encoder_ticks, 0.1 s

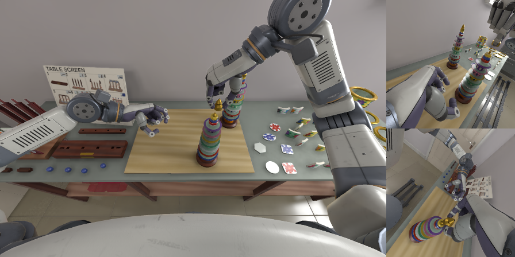R joints 74 33 -40 116 103 -97 -8, 404 -69 353, -1 -1 -100, 0 100 -1, 10, tips 15 29 124, 15 62 126, 7 45 63, -10 43 56, -22 42 51. L joints 50 69 -52 128 101 -44 35, 407 106 240, -34 -66 -67, -89 46 -1, 20, tips 16 -22 106, 17 -71 108, 7 -43 74, -10 -40 66, -21 -39 59. Torso joints 675. Base. Head 0 52. Camera 125 1 599, 62 0 -79, 0 -100 0
2893,2423,1593,3363,3216,949,1957,10,15,29,124,15,62,126,7,45,63,-10,43,56,-22,42,51,2618,2831,1458,3509,3200,1545,2450,20,16,-22,106,17,-71,108,7,-43,74,-10,-40,66,-21,-39,59,675,0,0,2048,2050,2640

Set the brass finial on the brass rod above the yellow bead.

2879,2423,1587,3375,3202,962,1959,0,16,42,121,18,48,121,7,45,63,-10,43,56,-21,41,51,2617,2831,1458,3510,3200,1546,2450,20,17,-22,106,16,-72,108,7,-44,73,-10,-40,65,-21,-39,59,675,0,0,2048,2050,2640
